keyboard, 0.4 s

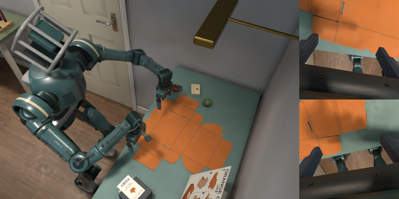R -92 1148 653, 1 100 1, -50 2 -87, 110. L 55 1142 920, 0 100 0, -51 0 -86, 110. Base. Camera 2061, -2 78 63, 100 3 0

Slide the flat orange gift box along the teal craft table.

B 3 59 -2.4
